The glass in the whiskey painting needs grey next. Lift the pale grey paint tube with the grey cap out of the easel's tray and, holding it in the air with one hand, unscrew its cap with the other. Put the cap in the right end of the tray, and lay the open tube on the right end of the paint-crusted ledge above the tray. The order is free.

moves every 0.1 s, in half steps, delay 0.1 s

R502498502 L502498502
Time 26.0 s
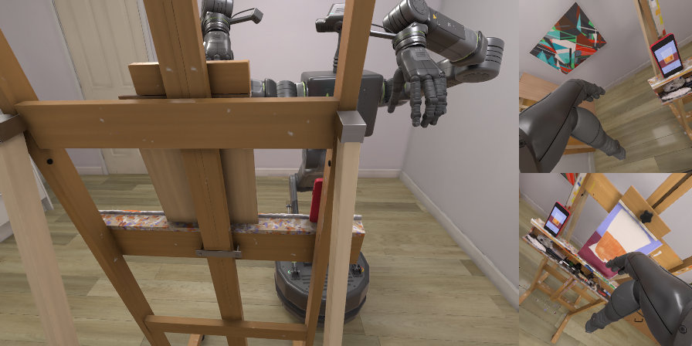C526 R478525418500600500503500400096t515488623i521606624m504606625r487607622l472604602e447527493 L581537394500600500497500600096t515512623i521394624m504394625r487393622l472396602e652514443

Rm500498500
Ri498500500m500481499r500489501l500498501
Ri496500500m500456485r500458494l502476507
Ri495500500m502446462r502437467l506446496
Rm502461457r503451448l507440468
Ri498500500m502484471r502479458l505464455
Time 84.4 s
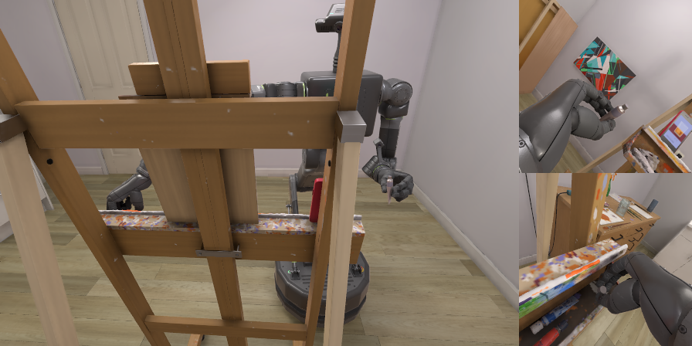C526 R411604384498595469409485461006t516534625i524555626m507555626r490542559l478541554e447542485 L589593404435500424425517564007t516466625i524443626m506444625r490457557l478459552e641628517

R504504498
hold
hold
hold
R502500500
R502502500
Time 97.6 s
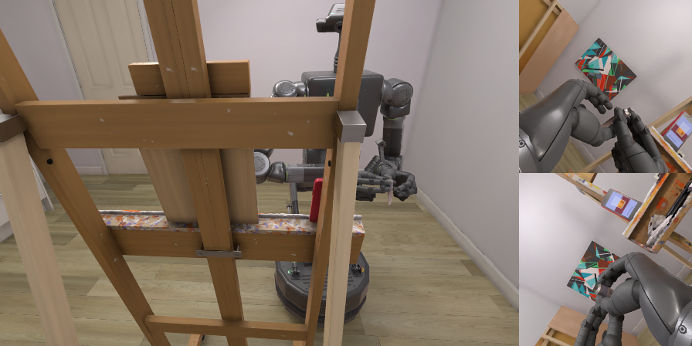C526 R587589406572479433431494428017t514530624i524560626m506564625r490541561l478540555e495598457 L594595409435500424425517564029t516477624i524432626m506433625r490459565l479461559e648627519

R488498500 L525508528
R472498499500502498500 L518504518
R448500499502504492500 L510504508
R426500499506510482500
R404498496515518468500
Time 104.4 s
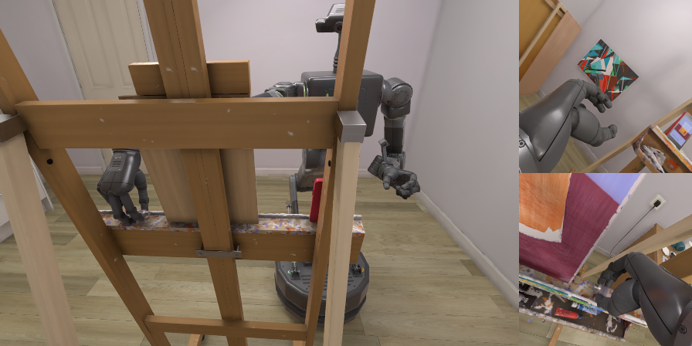C526 R430583369511599508480510402017t515530624i524560626m507564625r490541561l478540555e481546443 L598597414435500424425517564030t515476624i524431626m506431625r490459566l478461559e655625526

R504496498502508496500
hold
hold
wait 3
R502498502
R502500502
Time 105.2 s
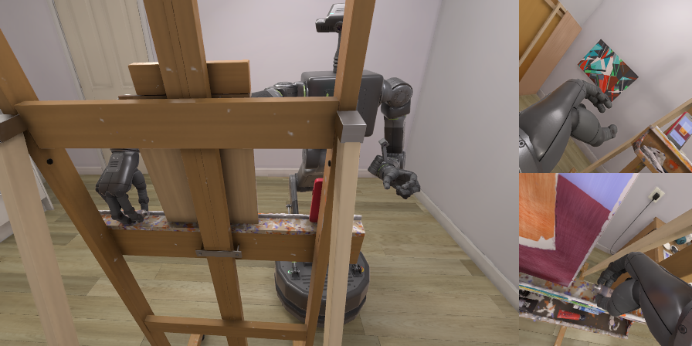C526 R431583369513599509477512403017t515530624i524560626m507564625r490541561l478540555e479544444 L598597414435500424425517564030t515476624i524431626m506431625r490459566l478461559e655625526

R502504502
R504506500
R504506500t502504499m500497499
R504506502
R504504502
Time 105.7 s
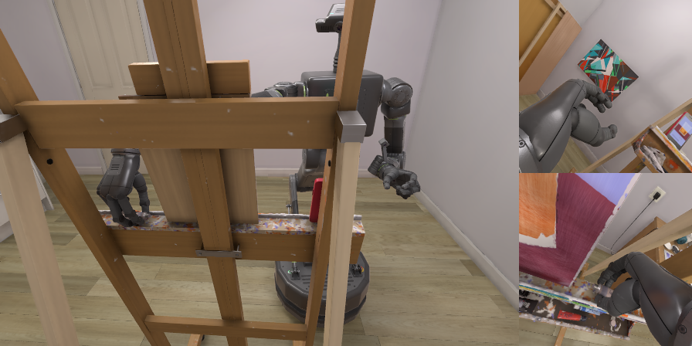C526 R431585369513599509477511403017t516530624i524560626m507563625r490541561l478540555e480546444 L598597414435500424425517564030t515476624i524431626m506431625r490459566l478461559e655625526

R504504502
hold
hold
hold
R502498504
R502500504
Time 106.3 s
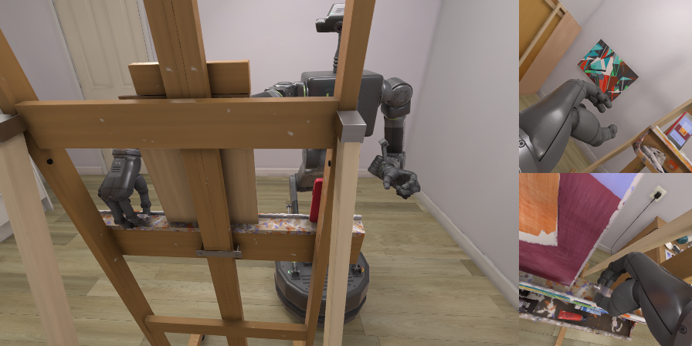C526 R431586369513599509477512403016t516531624i524561626m507563625r490541561l478540555e480547443 L598597414435500424425517564030t515476624i524431626m506431625r490459566l478461559e655625526

hold
Rt500502499i500497499m500499499
Rt500501500i500499500m500499500
Rt500499500i500501500m500501500
Rt500498500m500501500
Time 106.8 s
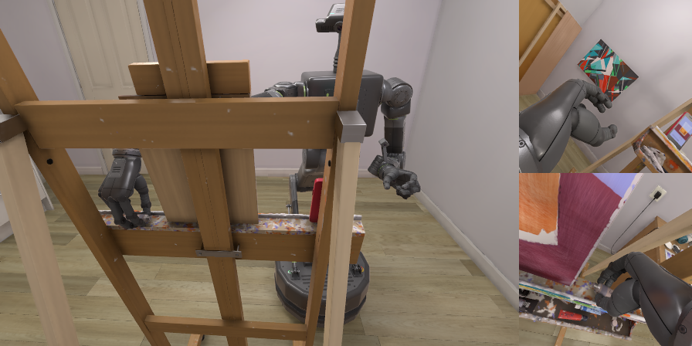C526 R431586369513599509477512403017t517531624i524562626m507564626r490541561l478540555e481547443 L598597414435500424425517564030t515476624i524431626m506431625r490459566l478461559e655625526

Rt500497500i500501499m500502499
Rt500496501i500501500m500502500
hold
Rt500495501i499501500
Rt500494501m500499500
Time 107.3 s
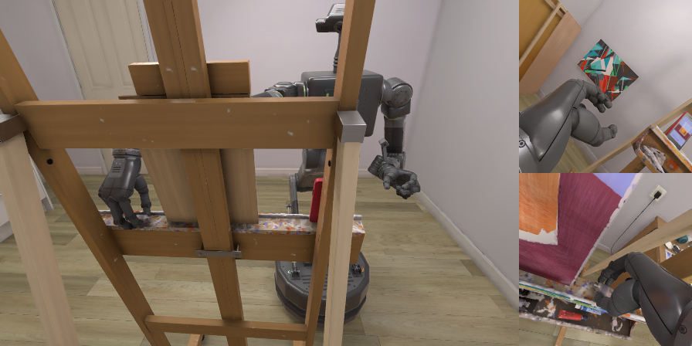C526 R431586369513599509477512403019t517531623i524565626m507567625r490541561l478540555e481547443 L598597414435500424425517564030t515476624i524431626m506431625r490459566l478461559e655625526

Rt500493501
Rt500492501
hold
Rt500491501
hold
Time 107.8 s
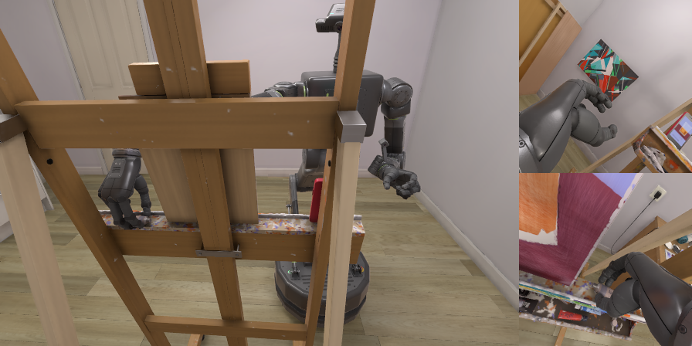C526 R431586369513599509477512403020t517531623i523565626m507566625r490541561l478540555e481547443 L598597414435500424425517564030t515476624i524431626m506431625r490459566l478461559e655625526

Rt499490502
hold
Rt499489502
hold
Rt500488502
hold
hold
Rt500487502
hold
Rt500486502
hold
hold
Rt500485502
hold
hold
Rt500485502
Rt500484502
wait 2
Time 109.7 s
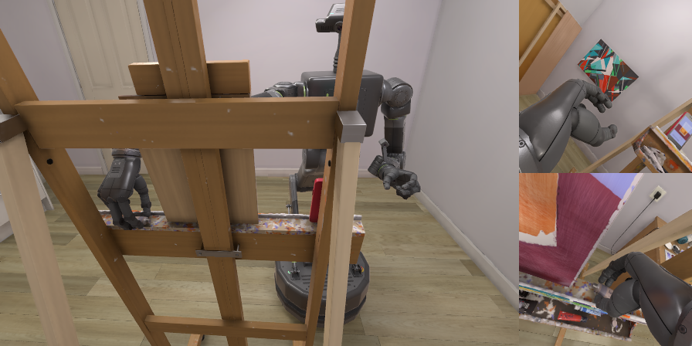C526 R431586368513599509477511403021t516529624i523565626m507566625r490541561l478540555e481547443 L598597414435500424425517564030t515476624i524431626m506431625r490459566l478461559e655625526

Rt500483501
hold
hold
hold
Rt500483502
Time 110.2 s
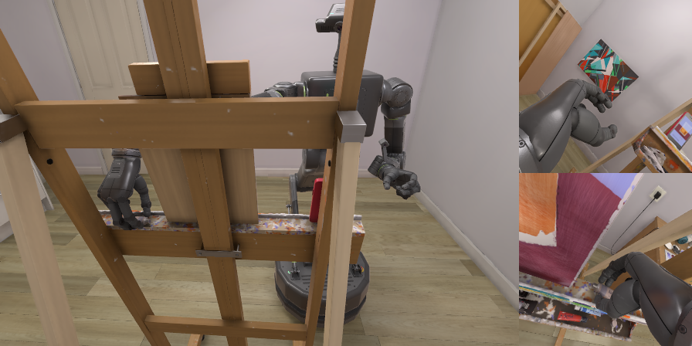C526 R431586368513599509477511403022t516528623i523565626m507566625r490541561l478540555e481547443 L598597414435500424425517564030t515476624i524431626m506431625r490459566l478461559e655625526

hold
Rt500482502
hold
hold
Rt500482502
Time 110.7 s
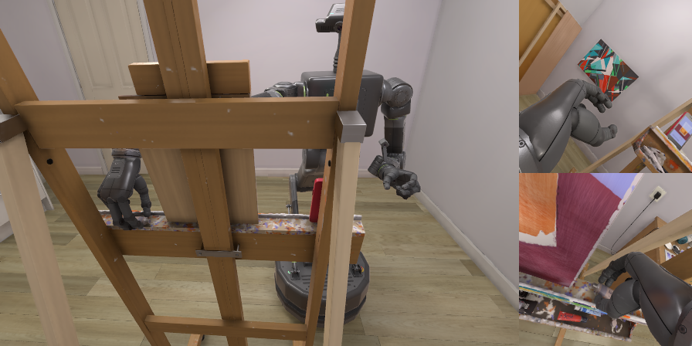C526 R431586368513599508477511403022t516528624i523565626m507566625r490541561l478540555e481547443 L598597414435500424425517564030t515476624i524431626m506431625r490459566l478461559e655625526

hold
hold
Rt500481502
hold
hold
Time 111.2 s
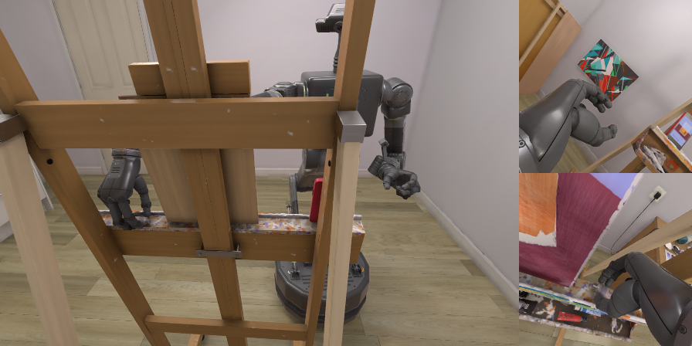C526 R431586368513599508477511403022t516528624i523565626m507566625r490541561l478540555e481547443 L598597414435500424425517564030t515476624i524431626m506431625r490459566l478461559e655625526

hold
hold
hold
Rt501480502
hold
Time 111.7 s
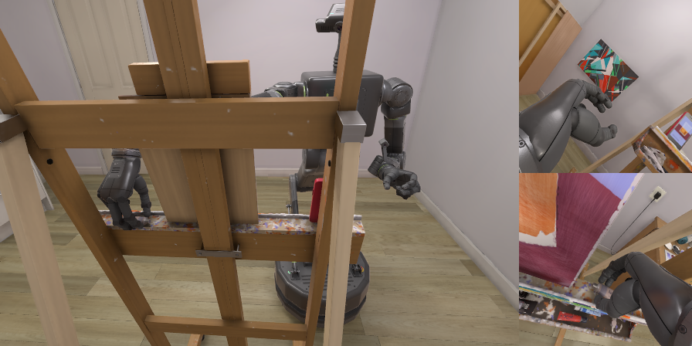C526 R431586368513599508477511403022t516528624i523565626m507566625r490541561l478540555e481547443 L598597414435500424425517564030t515476624i524431626m506431625r490459566l478461559e655625526

hold
hold
hold
hold
hold
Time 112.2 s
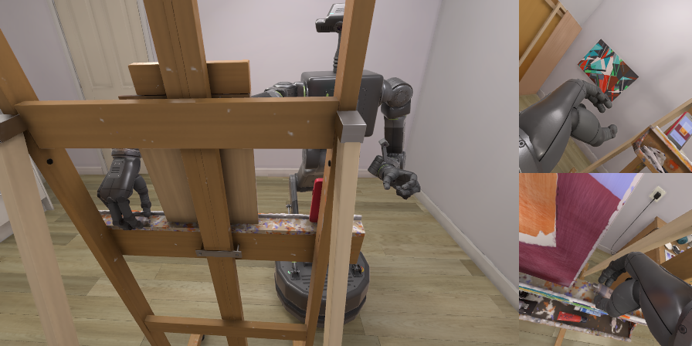C526 R431586368513599508477511403022t517528624i523565626m507566625r490541561l478540555e481547443 L598597414435500424425517564030t515476624i524431626m506431625r490459566l478461559e655625526

hold
hold
Rt500480501
hold
hold
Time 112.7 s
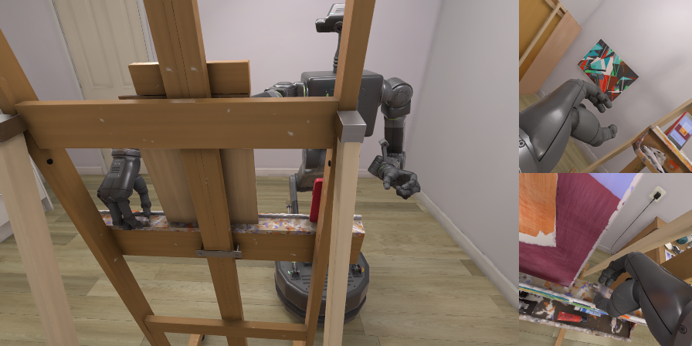C526 R431586368513599508477511403022t517528624i523565626m507566625r490541561l478540555e481547443 L598597414435500424425517564030t515476624i524431626m506431625r490459566l478461559e655625526

hold
Rt500479501
hold
hold
hold
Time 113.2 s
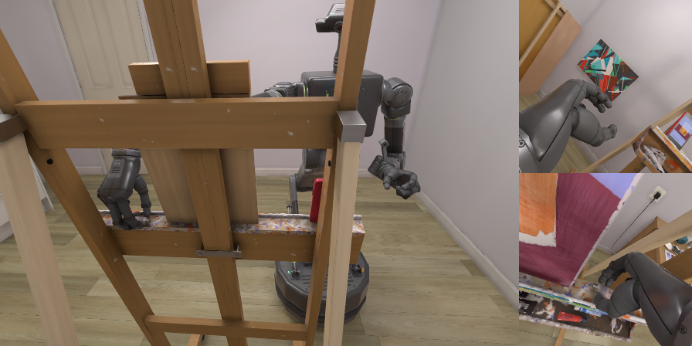C526 R431586368513599508477511403023t517528624i523565626m507566625r490541561l478540555e481547443 L598597414435500424425517564030t515476624i524431626m506431625r490459566l478461559e655625526

hold
hold
hold
Rt500480501
hold
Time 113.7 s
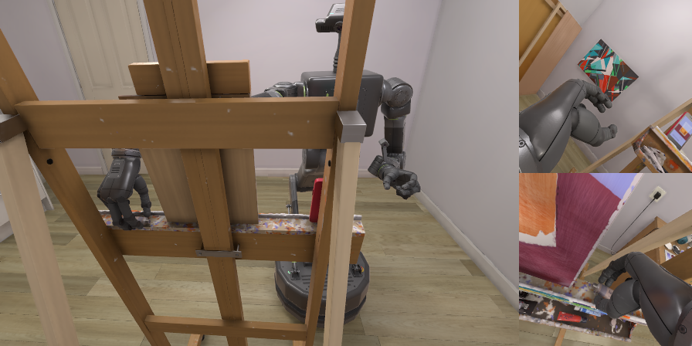C526 R431586368513599508477511403023t517528624i523565626m507566625r490541561l478540555e481547443 L598597414435500424425517564030t515476624i524431626m506431625r490459566l478461559e655625526

hold
hold
hold
Rt500480502
hold
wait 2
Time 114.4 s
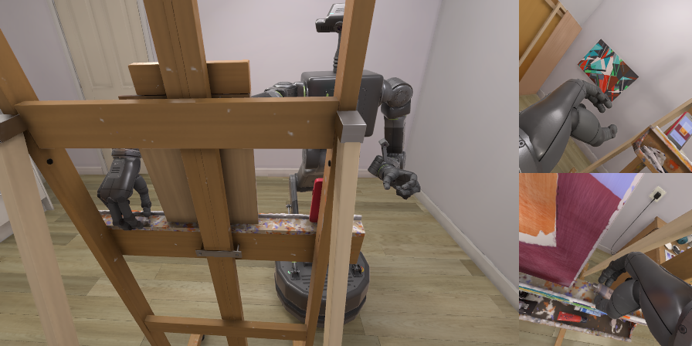C526 R431586368513599508477511403023t517528623i523565626m507566625r490541561l478540555e481547443 L598597414435500424425517564030t515476624i524431626m506431625r490459566l478461559e655625526

hold
Rt501481502
hold
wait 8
Rt500481502
hold
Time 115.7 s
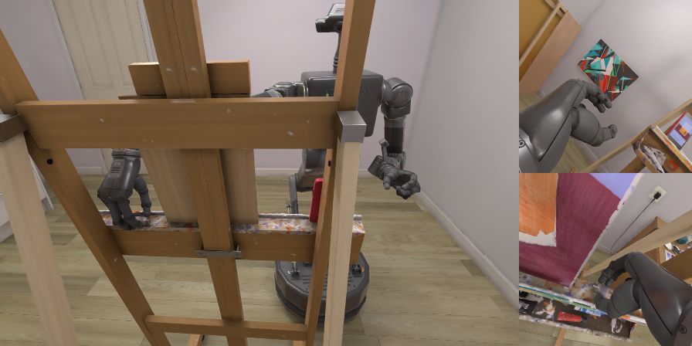C526 R431586368513599508477511403022t517528624i523565626m507566625r490541561l478540555e481547443 L598597414435500424425517564030t515476624i524431626m506431625r490459566l478461559e655625526

hold
hold
hold
hold
hold
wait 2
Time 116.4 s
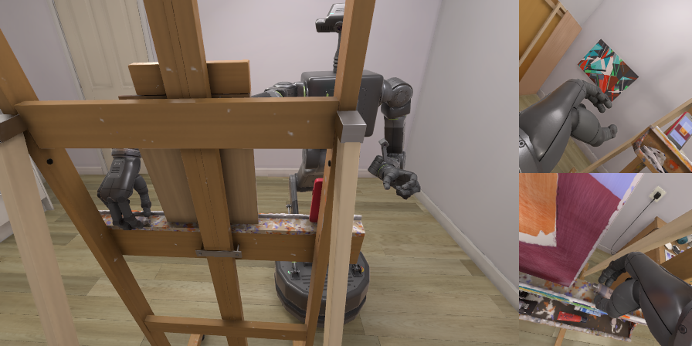C526 R431586368513599508477511403022t517528624i523565626m507566625r490541561l478540555e481547443 L598597414435500424425517564030t515476624i524431626m506431625r490459566l478461559e655625526

hold
hold
hold
hold
hold
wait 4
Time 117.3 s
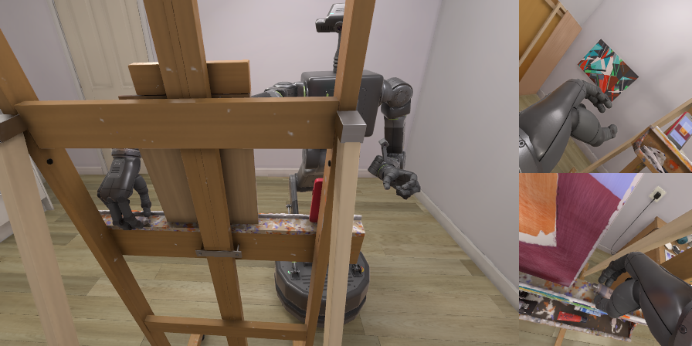C526 R431586368513599508477511403022t517528624i523565626m507566625r490541561l478540555e481547443 L598597414435500424425517564030t515476624i524431626m506431625r490459566l478461559e655625526

hold
hold
Rt500480501
hold
hold
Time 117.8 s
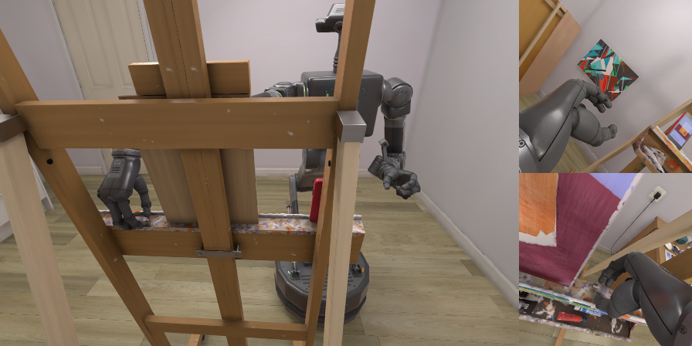C526 R431586368513599508477511403022t517528624i523565626m507566625r490541561l478540555e481547443 L598597414435500424425517564030t515476624i524431626m506431625r490459566l478461559e655625526

hold
hold
hold
hold
hold
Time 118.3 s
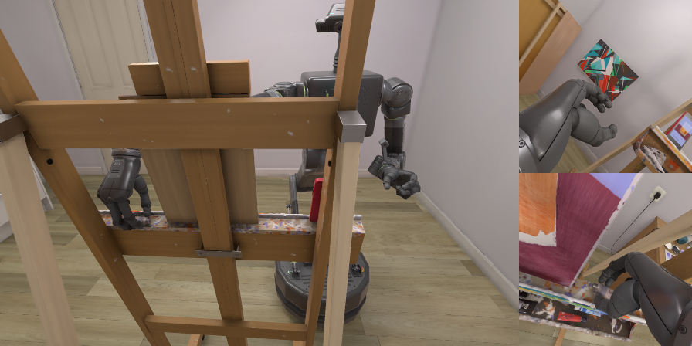C526 R431586368513599508477511403023t517528623i523565626m507566625r490541561l478540555e481547443 L598597414435500424425517564030t515476624i524431626m506431625r490459566l478461559e655625526

Rt500481502
hold
hold
hold
hold
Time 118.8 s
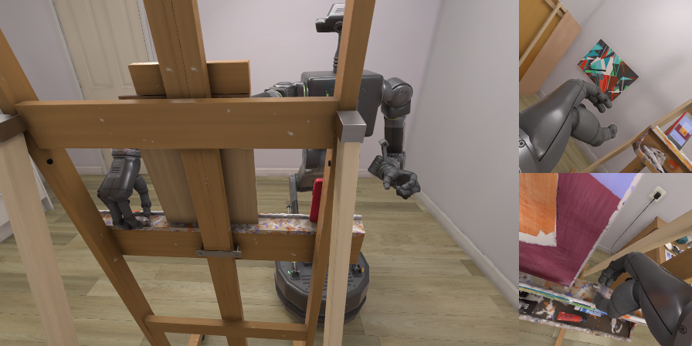C526 R431586368513599508477511403022t517528624i523565626m507566625r490541561l478540555e481547443 L598597414435500424425517564030t515476624i524431626m506431625r490459566l478461559e655625526

hold
hold
hold
hold
hold
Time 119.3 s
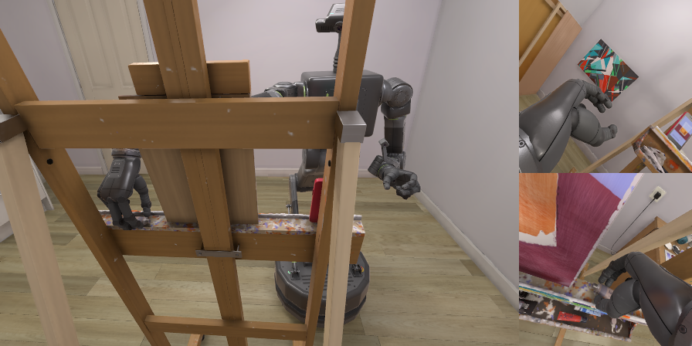C526 R431586368513599508477511403022t517528624i523565626m507566625r490541561l478540555e481547443 L598597414435500424425517564030t515476624i524431626m506431625r490459566l478461559e655625526

hold
hold
hold
hold
Rt501481502
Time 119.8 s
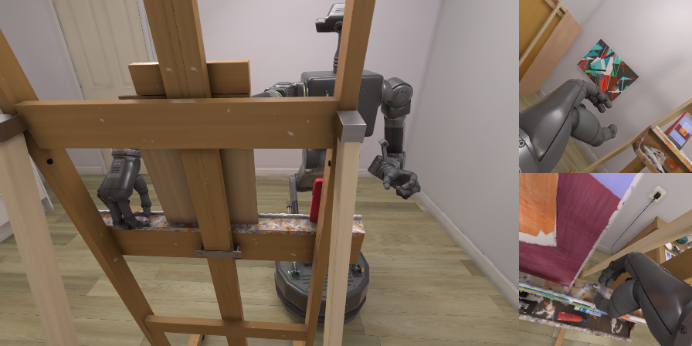C526 R431586368513599508477511403022t517528624i523565626m507566625r490541561l478540555e481547443 L598597414435500424425517564030t515476624i524431626m506431625r490459566l478461559e655625526

hold
hold
hold
hold
hold
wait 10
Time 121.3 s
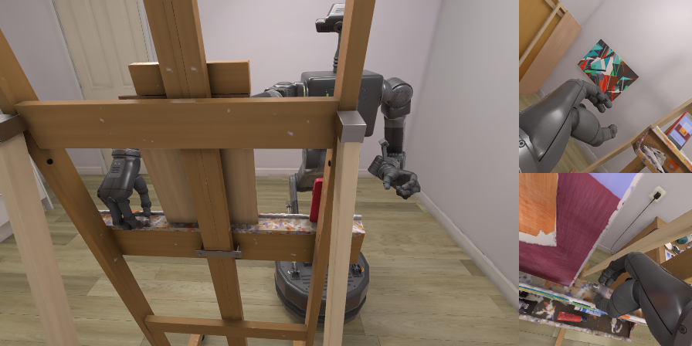C526 R431586368513599508477511403022t517528624i523565626m507566625r490541561l478540555e481547443 L598597414435500424425517564030t515476624i524431626m506431625r490459566l478461559e655625526

Rt500480501
hold
R504498508
R504496508
R504492508
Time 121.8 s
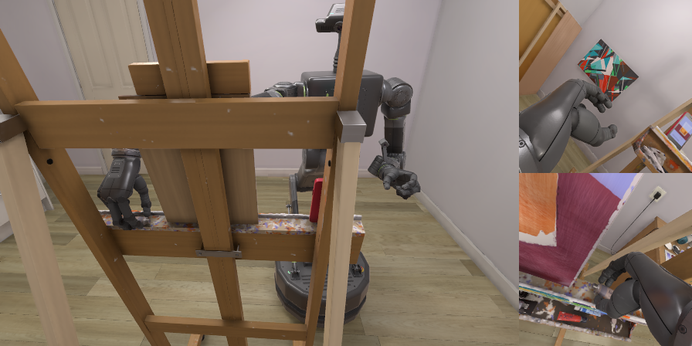C526 R431586368513599508477511403023t517528624i523565626m507566625r490541561l478540555e481547443 L598597414435500424425517564030t515476624i524431626m506431625r490459566l478461559e655625526

R504488508
R504484510
R504482510t500481502
R504488508t499484501
Rt499499501
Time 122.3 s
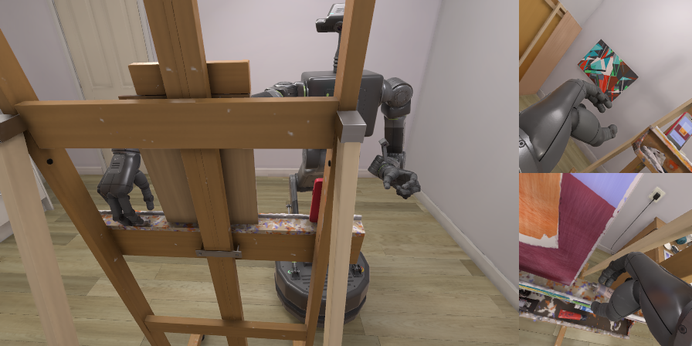C526 R431583369513599509477512403038t517513625i523565626m507566625r490541561l478540555e481546443 L598596414435500424425517564030t515476624i524431626m506431625r490459566l478461559e655625526

R500496500t500515499
Rt499516499i500502500r500500502l500500502
Rt499511499r500499503
R504496502r500499503 L502498502
Rr500500502l500500502
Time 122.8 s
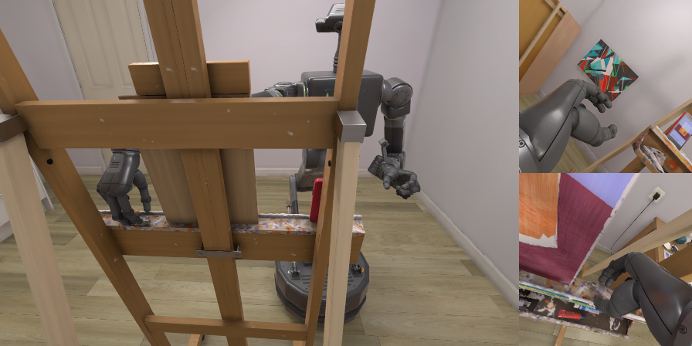C526 R431583369513599509477512403025t516526625i523567626m507566625r490541563l478540557e480546444 L598597414435500424425517564030t515476624i524431626m506431625r490459566l478461559e655625526

Rr500500502
R502494502t499496500i500505500m500505500l501500501
R502490502
R502484502r500500501l501499501
R502474504
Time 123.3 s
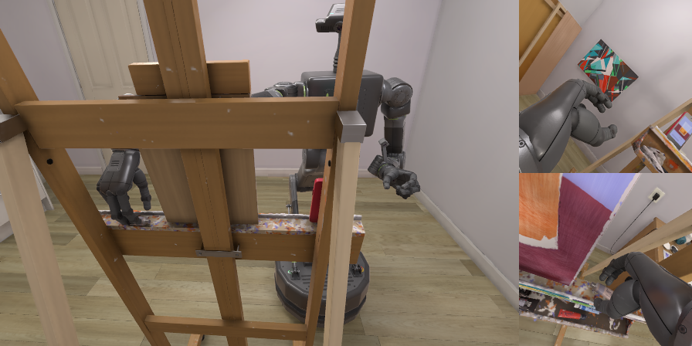C526 R431582369513599509477512403033t515523625i523571626m507571625r490540566l479540559e481545443 L598596414435500424425517564030t515476624i524431626m506431625r490459566l478461559e655625526

R504462510t500497500i500503500m499503500
R506452520500500500500t500491500i500508500m499509500
R509450536t500487500i500512500m500513500
R513450556
R519456576
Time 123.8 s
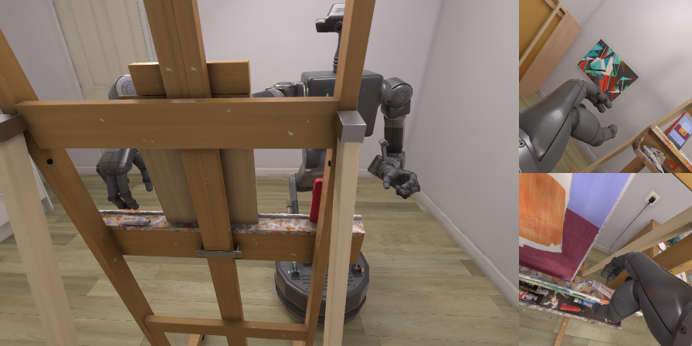C526 R432572374513599509477511403054t515513625i524582626m506582626r490540566l479539560e484544442 L598596414435500424425517564030t515476624i524431626m506431625r490459566l478461559e655625526

R522464590e544534479
R524470592
R522474588
R519480572
R513484552e510502496
